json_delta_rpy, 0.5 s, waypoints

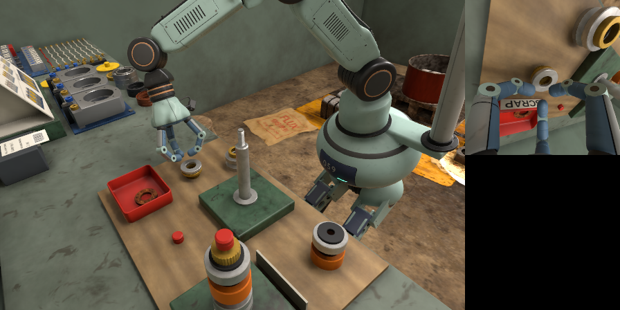R 512 -96 921, 3 43 -90, 5 90 43, 23, tips 0 -21 131, 17 10 131, -16 9 131. Base. Camera 734 474 1365, -43 -68 -60, -81 58 -7

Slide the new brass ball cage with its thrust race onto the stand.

{"arm": {"position": {"x": -10.1, "y": -0.8, "z": -2.9}, "rotation": {"roll": 1.5, "pitch": 0.2, "yaw": 2.3}, "grip": 0.14, "thumb": {"thumb_x": 0.0, "thumb_y": 1.3, "thumb_z": 1.0}, "index": {"index_x": -6.1, "index_y": -3.3, "index_z": 0.4}, "middle": {"middle_x": 5.4, "middle_y": -3.2, "middle_z": 0.4}}, "base": {"forward": -0.7, "left": 0.1, "turn_left": 0.0}}
